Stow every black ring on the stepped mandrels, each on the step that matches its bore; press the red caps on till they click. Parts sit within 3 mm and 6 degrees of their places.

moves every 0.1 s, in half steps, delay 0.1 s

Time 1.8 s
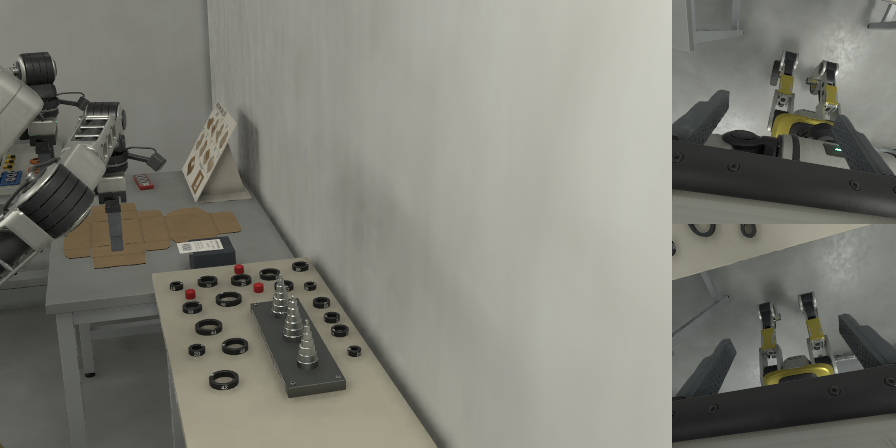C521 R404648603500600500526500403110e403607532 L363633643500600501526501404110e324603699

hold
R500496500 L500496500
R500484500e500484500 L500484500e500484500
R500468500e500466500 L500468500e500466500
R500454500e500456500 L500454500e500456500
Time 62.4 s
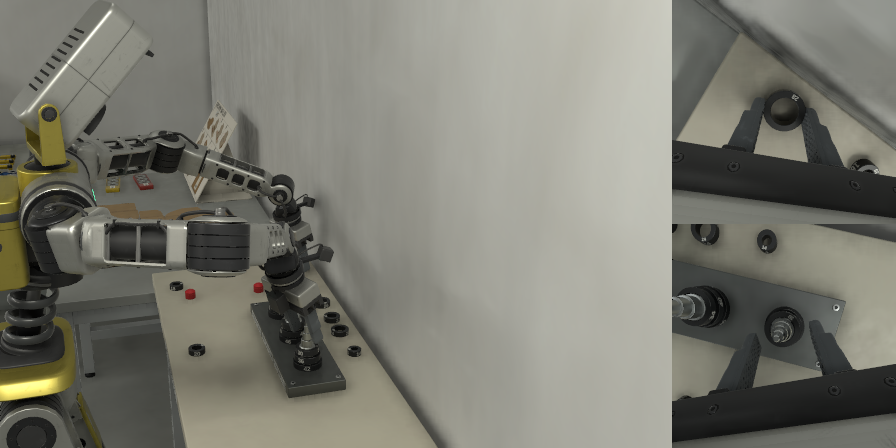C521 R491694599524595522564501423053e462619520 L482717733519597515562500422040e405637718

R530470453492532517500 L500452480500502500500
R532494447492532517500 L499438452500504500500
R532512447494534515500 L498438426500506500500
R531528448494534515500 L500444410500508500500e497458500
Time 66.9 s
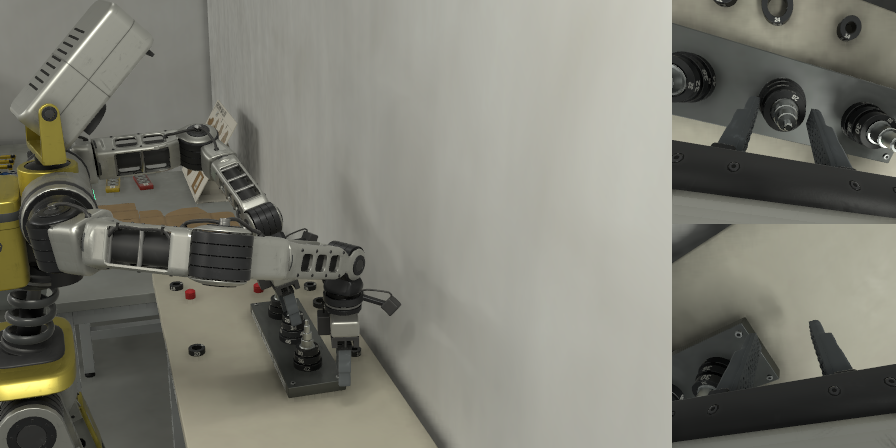C521 R507702573500600500505500400053e463624521 L482701628523597508531500405051e431625682

L506430519
L511430538499498504500
L518450563498498506500
L524480585498498506500
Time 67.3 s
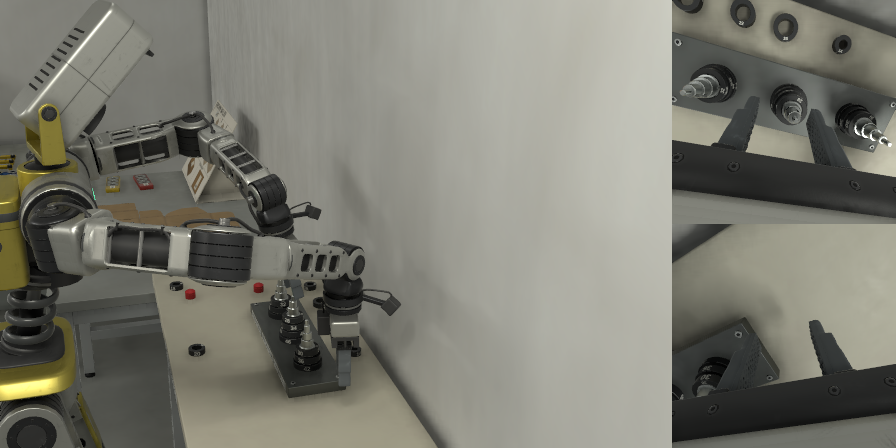C521 R507702573500600500505500400053e463624521 L484687634521597507532500405051e429619686

L526512599498498506500
L528534600498498506500
L527548597498498506500
L525556593498498506500
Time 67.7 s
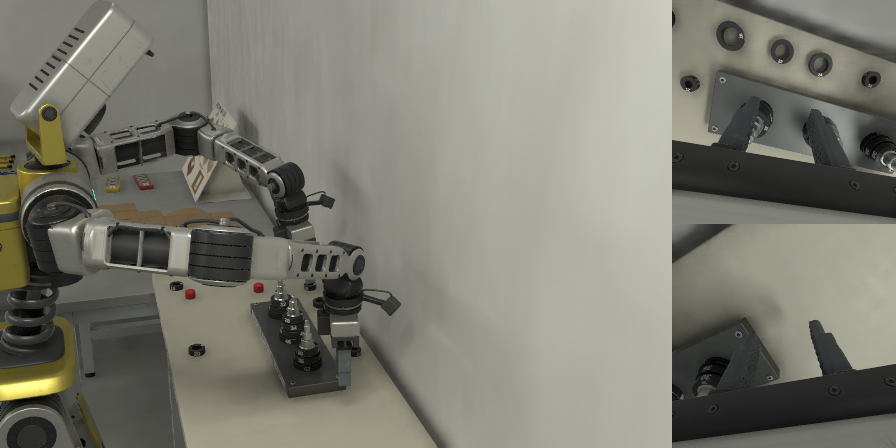C521 R507702573500600500505500400053e463624521 L489690655517598505533499406051e425621695

L526560589499496504500
L524564585499496504500
L521564573499498504500
L515556554
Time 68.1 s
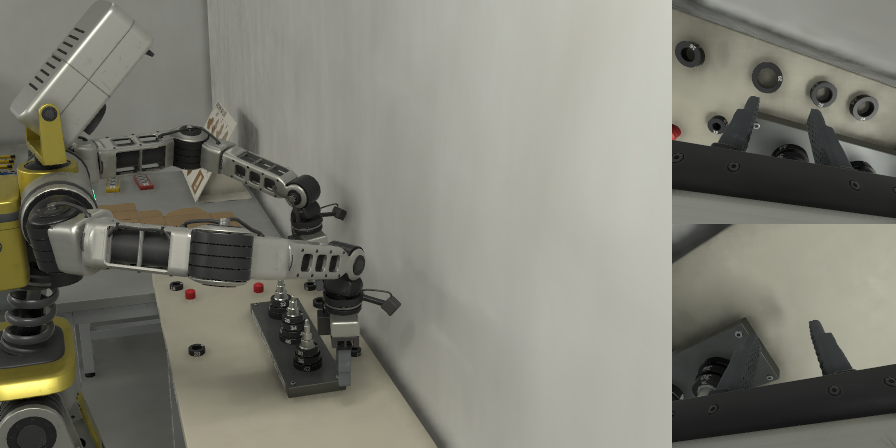C521 R507702573500600500505500400053e463624521 L494703674512599504535500406051e423630699

L510538530
L503516512
hold
hold
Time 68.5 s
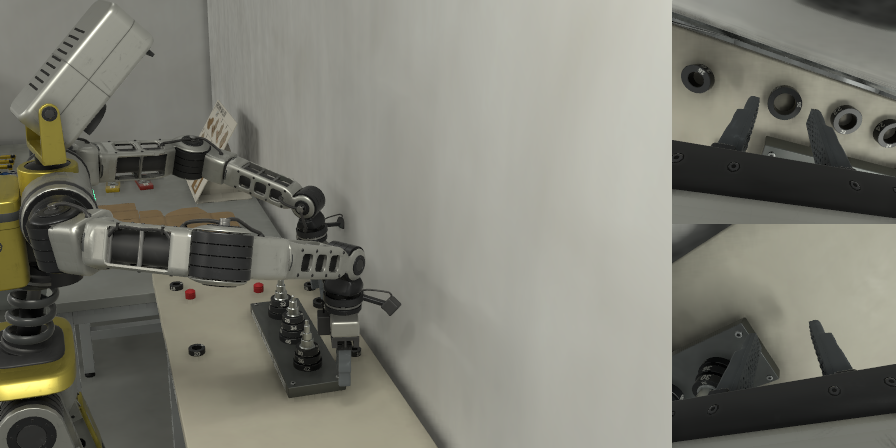C521 R507702573500600500505500400053e463624521 L496710680512599504535500406051e423636699

hold
L501522498
L502540497
L501536498
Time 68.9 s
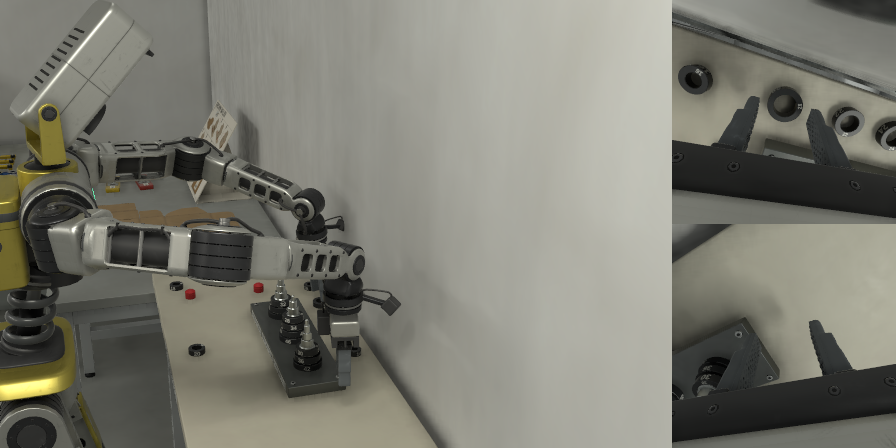C521 R507702573500600500505500400053e463624521 L496713679512599504535500406051e423636698

L500518500500500500478
L500508500
hold
hold
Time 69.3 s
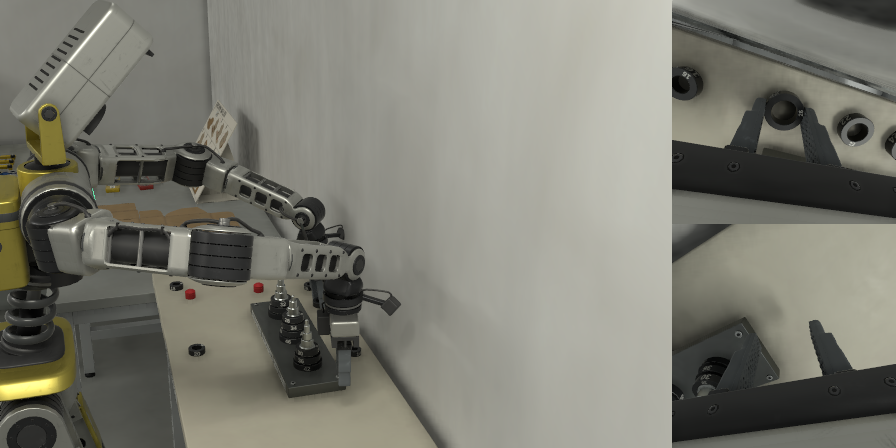C521 R507702573500600500505500400053e463624521 L496717679512599504535500406038e424639697

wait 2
L500498497
L494470491e498474509
L488438486
L473416473
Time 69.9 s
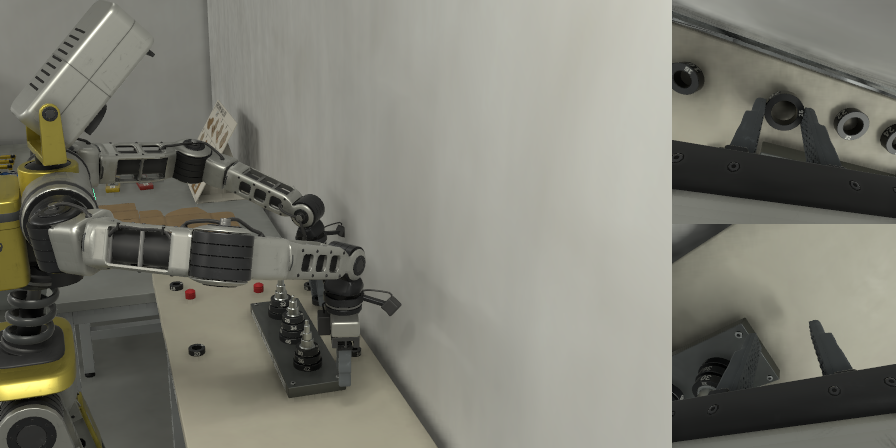C521 R507703573500600500505500400053e463624521 L495712678512599504535500406038e424637698

L458412459
L449412447
L446416442
L444424438
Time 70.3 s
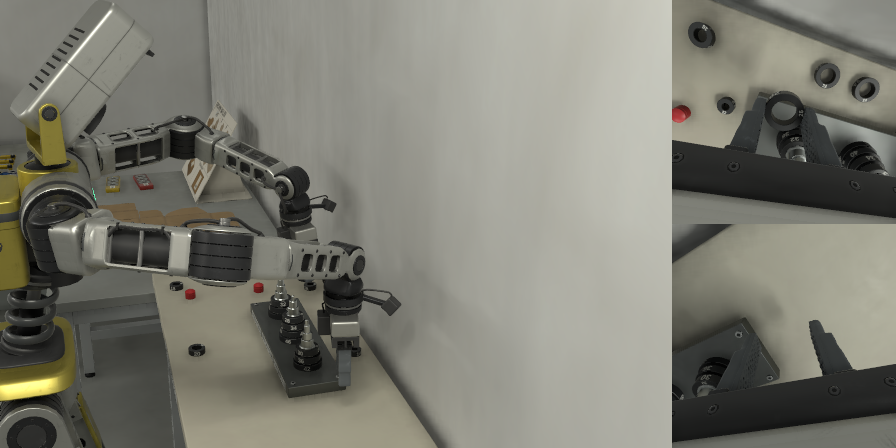C521 R507702573500600500505500400053e463624521 L486694669513599504535500406038e420625703

L444438438
L453468450
L468496466
L485506484
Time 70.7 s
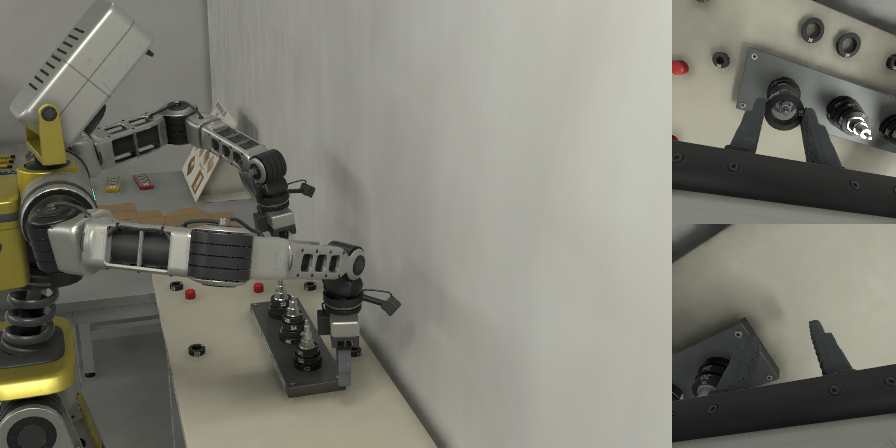C521 R507702573500600500505500400053e463624521 L476684657512599505535500406038e418617705

L495504494499500502500
hold
hold
L500512500
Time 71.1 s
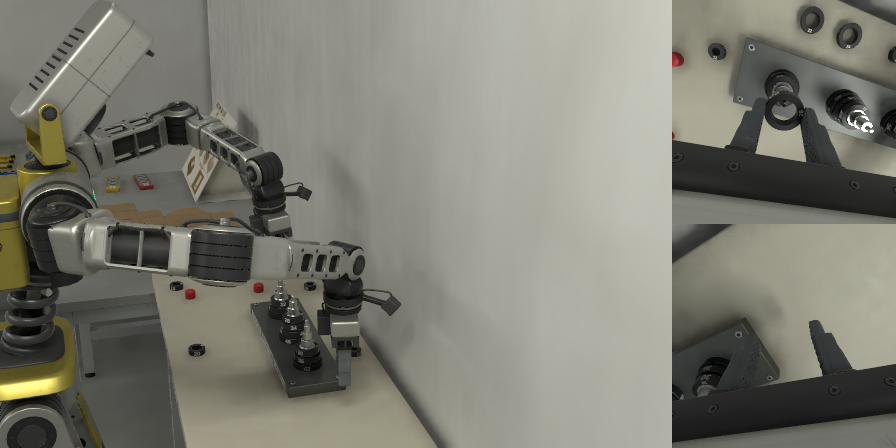C521 R507702573500600500505500400053e463624521 L474685656512599504535500406038e418618705

L500526500
L500540500
L500546500e506514495
L500542500
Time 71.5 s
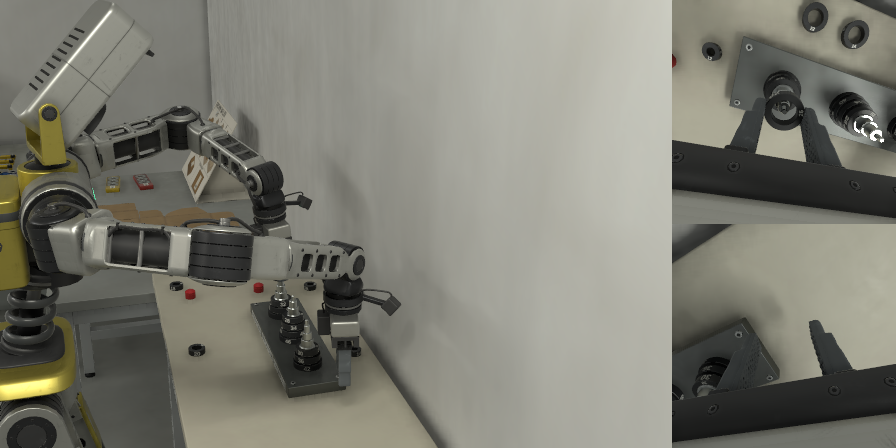C521 R507702573500600500505500400053e463624521 L474691656511599504535500406038e419620704

L500530500
L500522500
L500518500
L500518500
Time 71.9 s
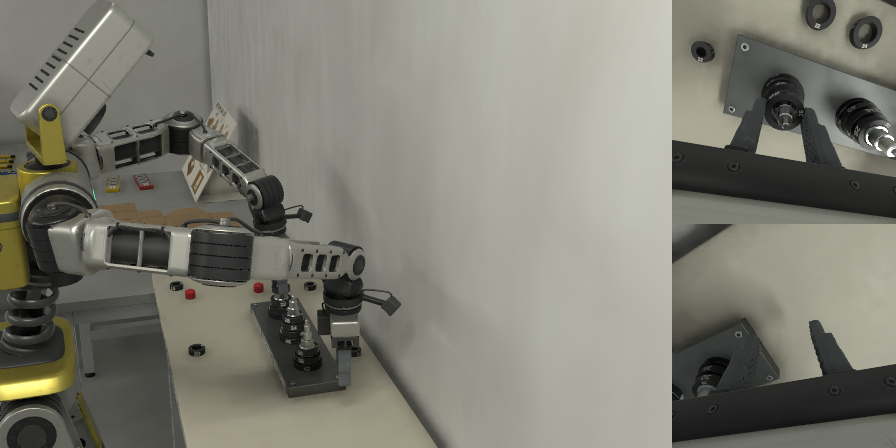C521 R507702573500600500505500400053e463624521 L475698656511599504535500406038e420623704

L500518500
L500512500
hold
hold
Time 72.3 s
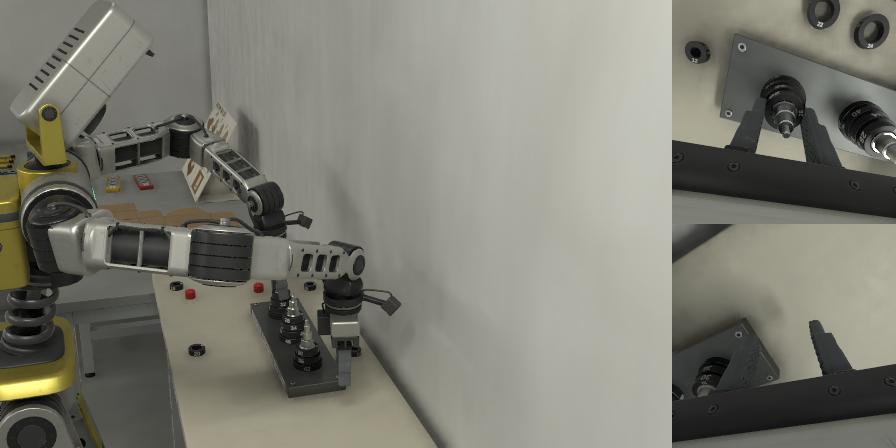C521 R507702573500600500505500400053e463624521 L475701656512599504535500406038e420625703

R500496527500498500500 L500500500500500500511
R500494560500496497500e517492540
R500500587500494493500e525492561
R501508600502492491500
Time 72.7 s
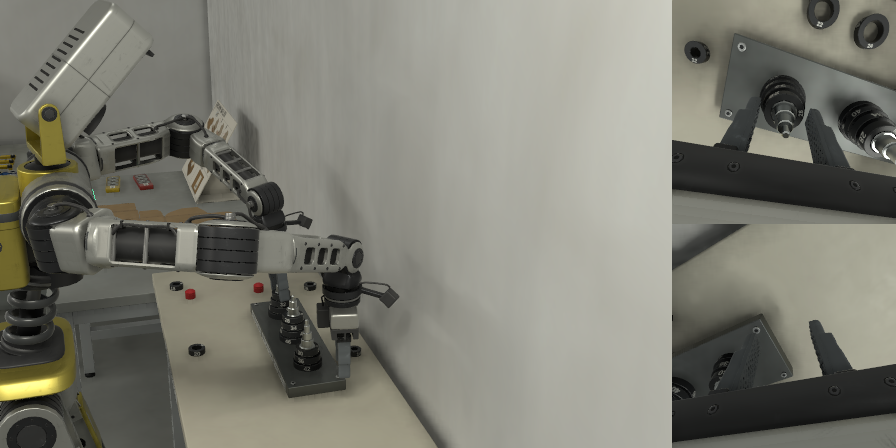C521 R507702581502600500507500400053e465623525 L475701656512599504535500406049e420625703

R499516606503488490500
R500516607502488487500 L500496500
R500516607502488487500 L496468502502496501500
R500516607502486487500 L490438507503488500500
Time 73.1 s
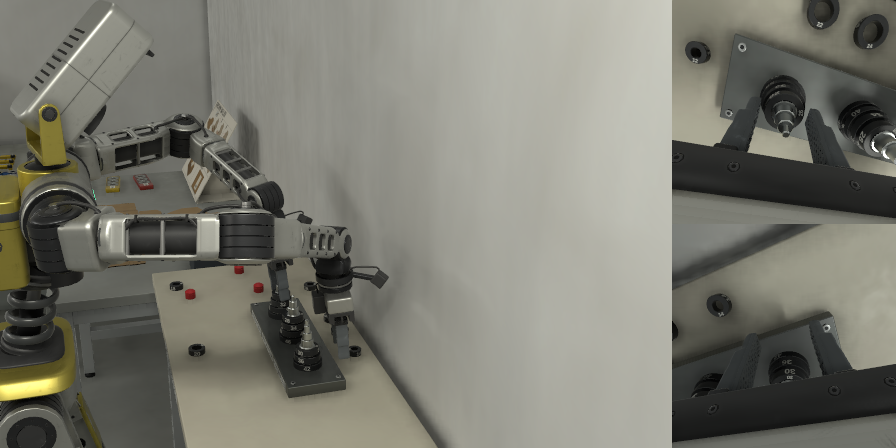C521 R506705604510599502515500401053e469624541 L474700656511599504536500407049e420624703

R500518607504486488500 L476430519504478498500
R500516607502488487500 L458442533504472498500
R500512607502488487500e494516592 L442468544505466496500
R500510604503488490500e487512592 L435492551505462496497
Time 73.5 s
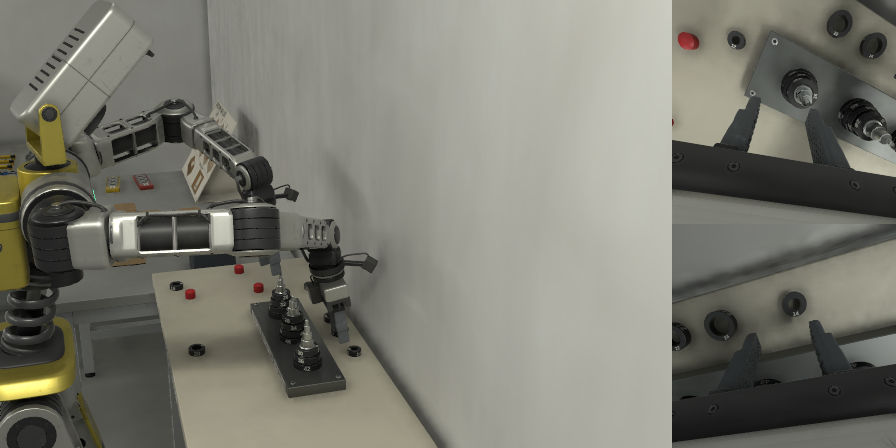C521 R506708627518598505525500403053e470629560 L468686661512599509551502414049e415617708

R500508584503492492500e484516575 L435512551507462498500e471498523
R499504562502496494500 L439520549507462498500e465500531
R501500533 L441524543507462498500e465502531
L442528542507462498500
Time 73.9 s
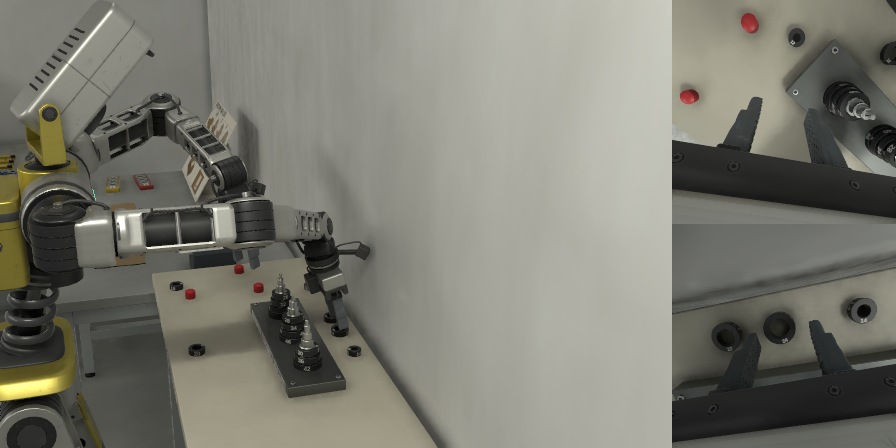C521 R506710644523597507530500404053e467632578 L452690673511598518576504435046e404615718

L445530541507462498500
L446530542507462498500
L445530541507462498500
L445530541505462496500
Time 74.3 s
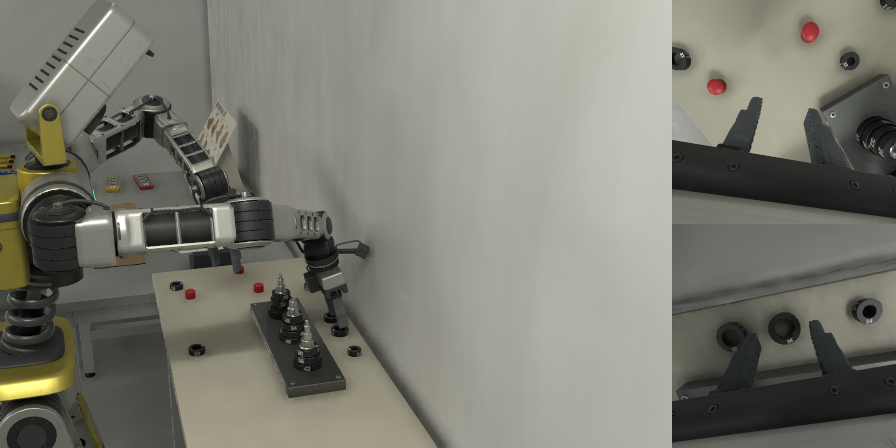C521 R506710644523597507530500404053e467632578 L442695681507597525589504456046e399617722

L443530543505462496500
L443532543507462498500
L439534545507462498500
L435532547507462498500e453514520
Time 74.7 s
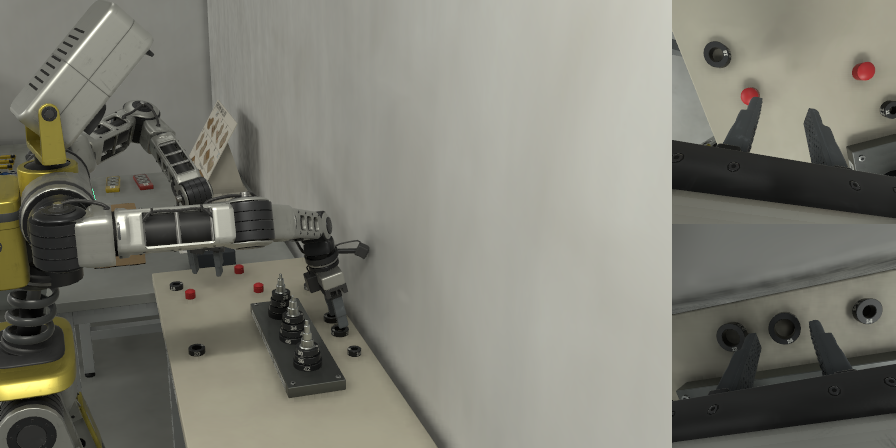C521 R506710644523597507530500404053e467632577 L430702690502595530598503483046e390622727

L430532550507462498500e438526524
L429528552507464498500e421536526
L434520548505470496500e419532519
L447512538504480498500e428524514
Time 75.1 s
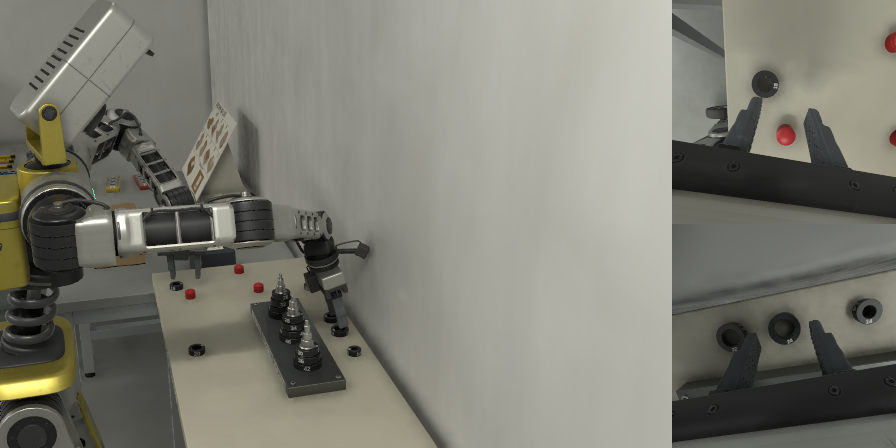C521 R506710644523597507530500404053e467632577 L415708700495594534599501510046e377627732

Re500502500 L470504520503490500500e458516506
hold
L500500500
hold
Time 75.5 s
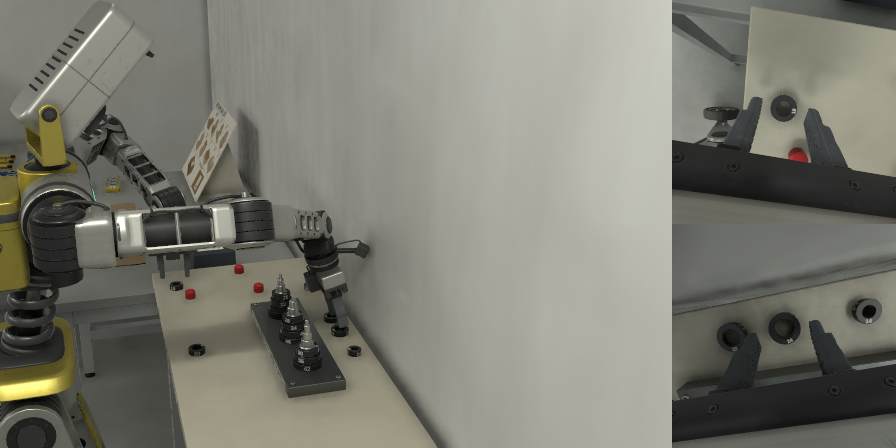C521 R506710644523597507530500404053e467632577 L409709704494593535599500517046e366631733

R500504500
R500522500
R502540501
R502536501
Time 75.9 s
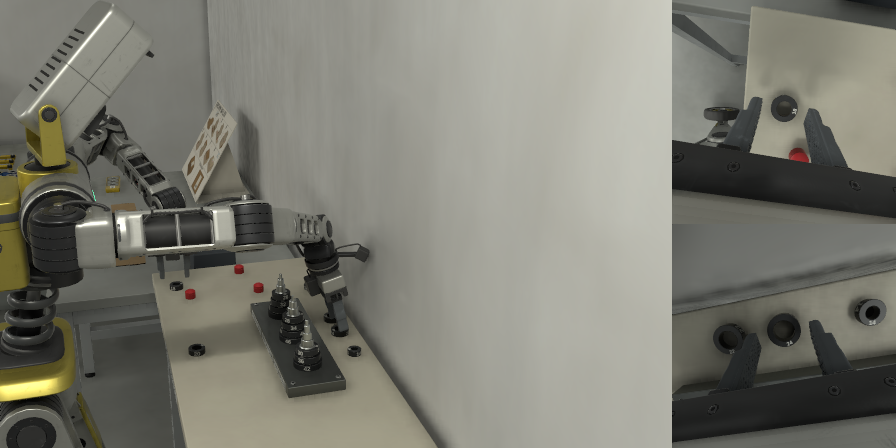C521 R506713644523597507530500405053e467633578 L409709704494593535599500517046e366631733

R500520500500500500474
hold
R500504500
hold
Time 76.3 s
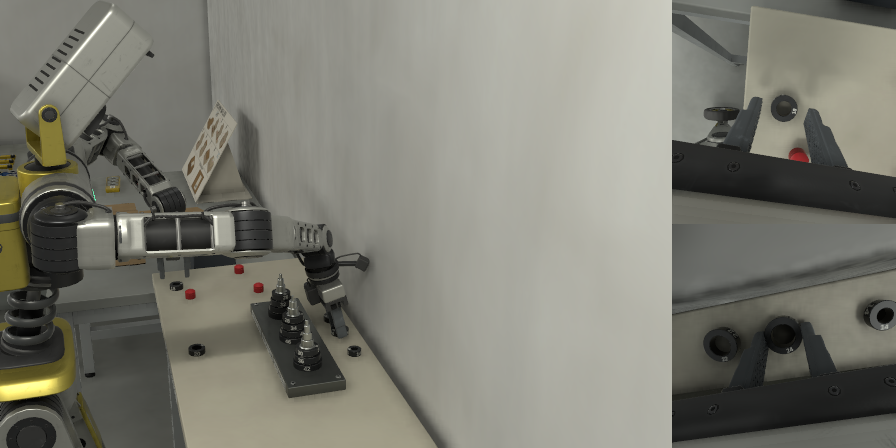C521 R506717644523597507530500405036e466637579 L409709704494593535599500517046e366631733

hold
R500500500
R501496498
R498470493
R495440484
R487422463
R477420443500502500500
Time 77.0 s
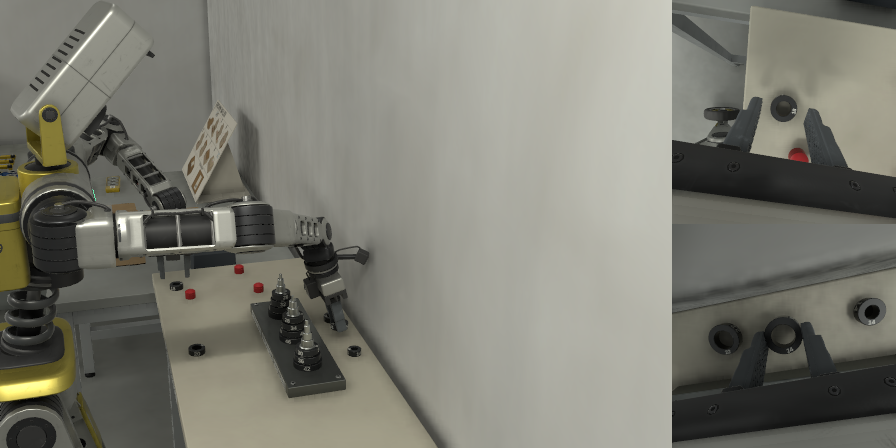C521 R505710643523597507530500405036e467632576 L409709704494593535599500517046e367631733

R472426427
R469434417499504502500
R466442412
R465450409499504502500e487450406
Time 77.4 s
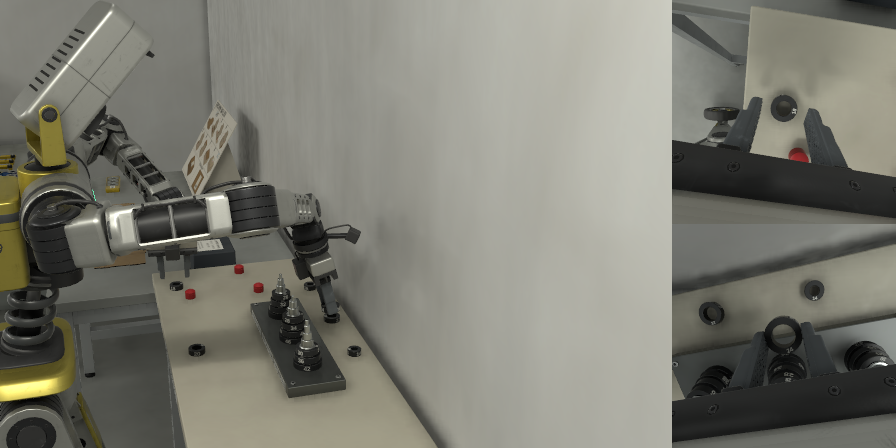C521 R500695628524597507528500404036e470619558 L409709704494593535599500517046e366631733

R465458407e481460404
R463464408499502502500
R468480422499502502500
R477496443
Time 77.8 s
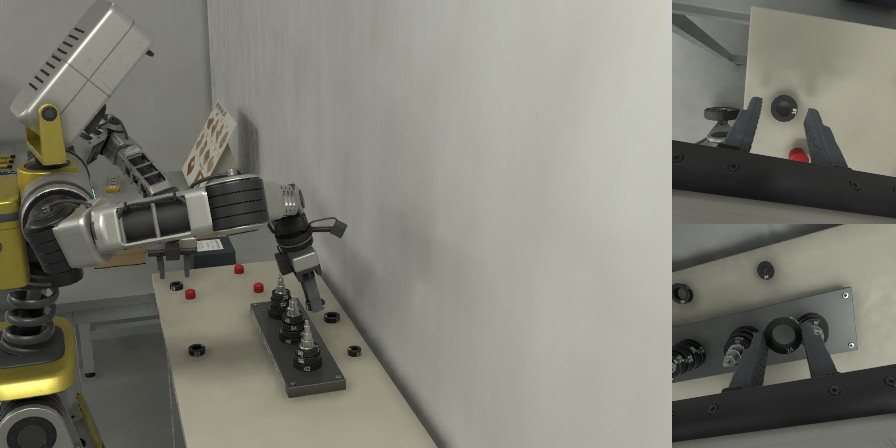C521 R492684607524597507526500404036e465610533 L409709704494593535599500517046e367630733

R488502469
hold
hold
hold
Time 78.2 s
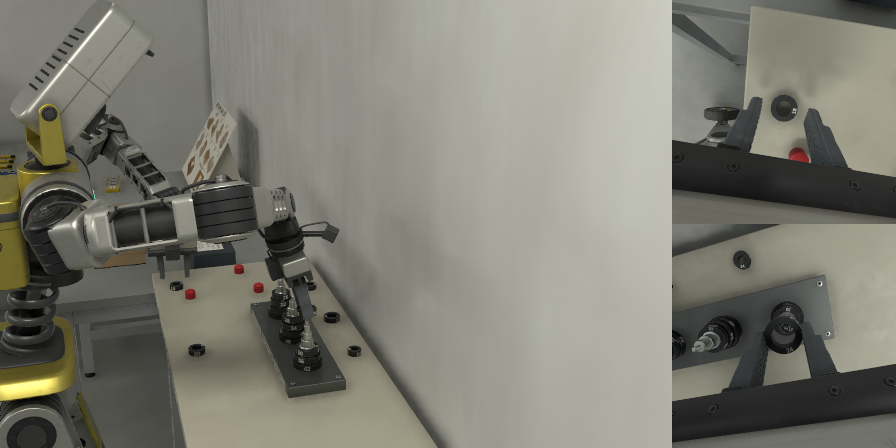C521 R490684601523597507526500403036e464611529 L409709704494593535599500517046e367630733

R500514500
R500528500
R500542500
R500548500
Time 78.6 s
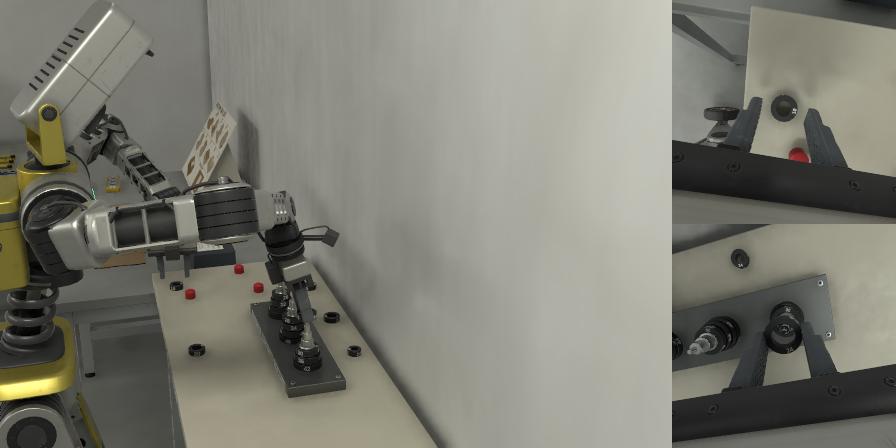C521 R490688601523597506526500403036e465613530 L409709704494593535599500517046e367630733

R498544499
R500532500
R500524500
R500518500
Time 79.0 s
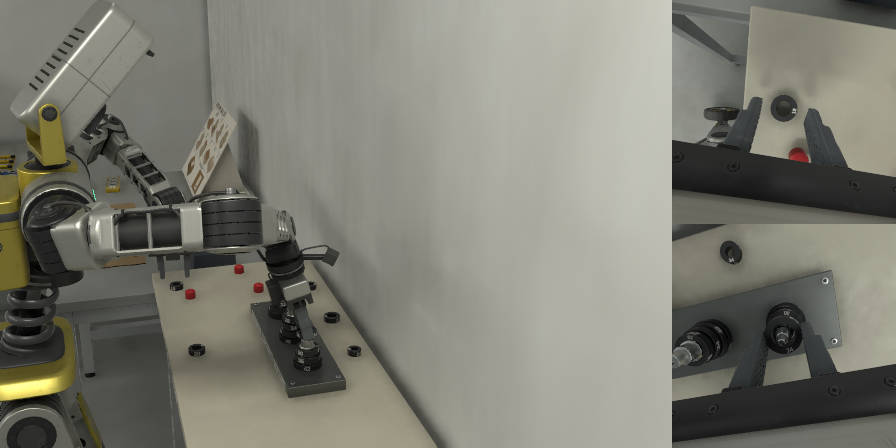C521 R490696601523597506526500403036e466616531 L409709704494593535599500517046e367630733

R500518500
R500518500
hold
R500504500
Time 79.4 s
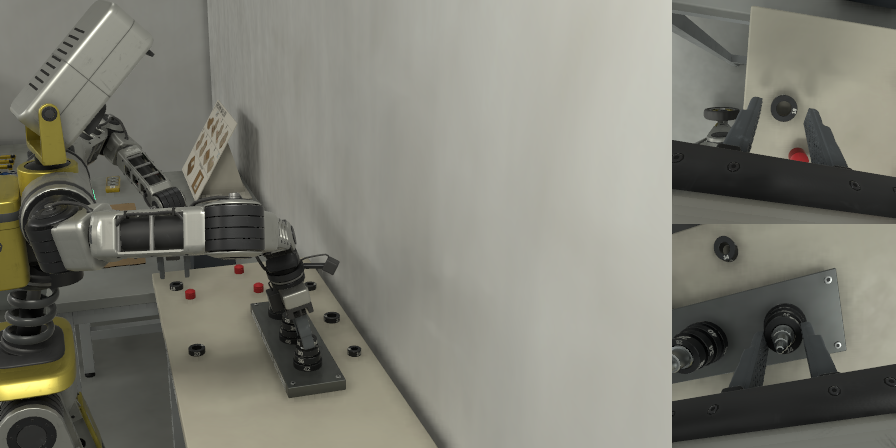C521 R490700601523597506526500403036e467618532 L409709704494593535599500517046e367630733

hold
hold
R500502500500502500511 L504522498
Re501496506 L505542496
R500500500500500500500 L504538498
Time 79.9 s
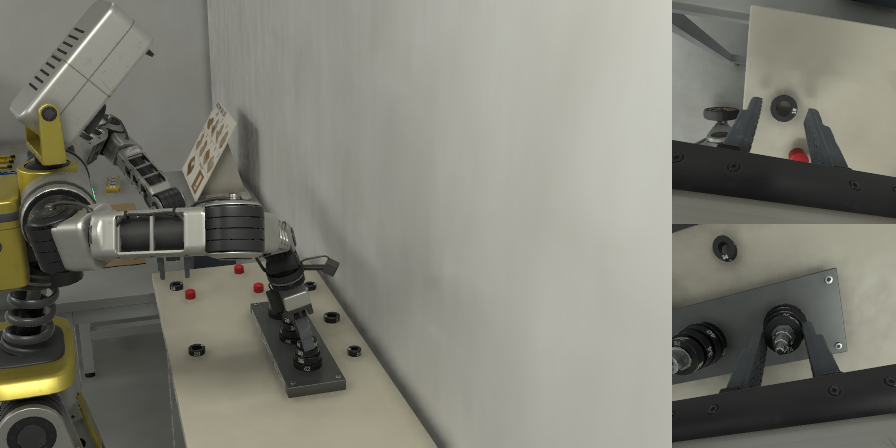C521 R490701601523597506525500403047e467619532 L410711704494593535599500517046e368631733

L501518498500500500475
L500508500
R500496500
R496474495
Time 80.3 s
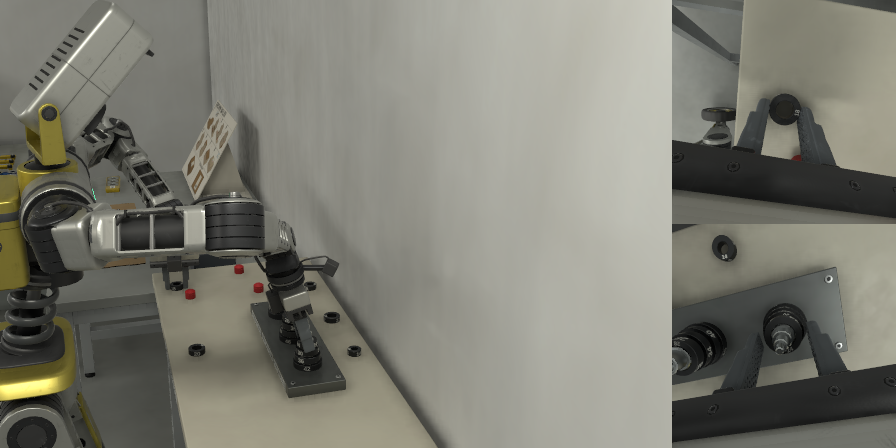C521 R490701601523597506525500403047e467618532 L410716703494593536599500517031e371633733

R490452487500502503500 L500502500
R471456466500508507500
R452476444498510509500 L501498498
R438502426498514513500 L508482489498502499500
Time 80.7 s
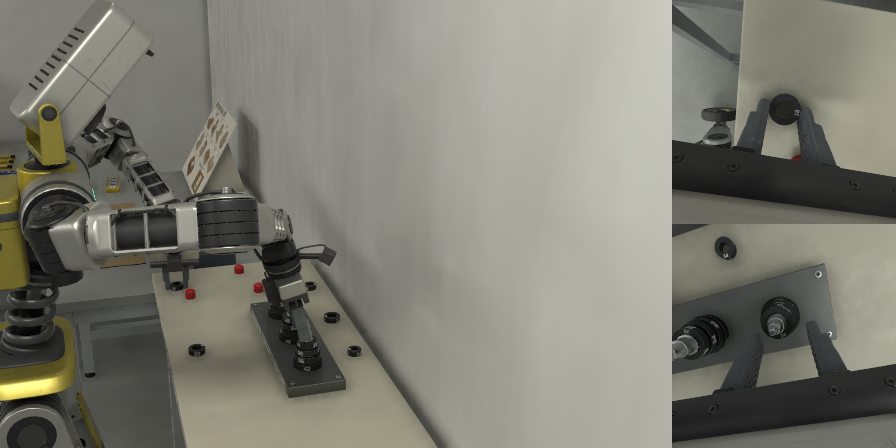C521 R487693597521597506523501403047e464615527 L410716703493593536599500517031e371633733

R429520418498518516500e462508430 L519462474500508500500
R426530415498518516500 L540452450500518500500
R425534417497518518500e453534425 L555454429500528500500
R428534416497518518500e444544424 L564460420500534500500
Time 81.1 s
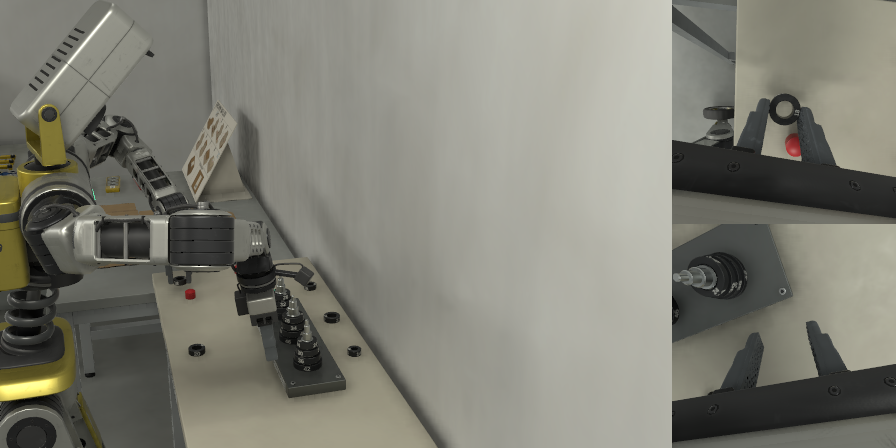C521 R472696580512599503512501401047e456616512 L414710698496593535599500510031e376631732

R429530418498516516500e432550424 L564468420500538500500
R441520432497512510500e433540433 L562472424500538500500
R455512449498508506500 L559474427500538500500
R476506472 L557476430500538500500
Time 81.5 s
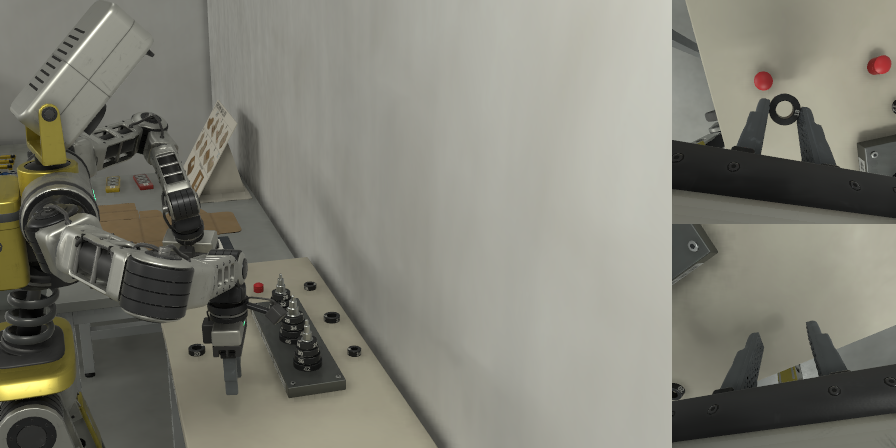C521 R458702563502600501500501400047e443626496 L428702681506593536599500483031e397628724

L554480431498540499500
R500500500499500502500 L553480432498540499500
L553480435498538499500
L553480435500538500500
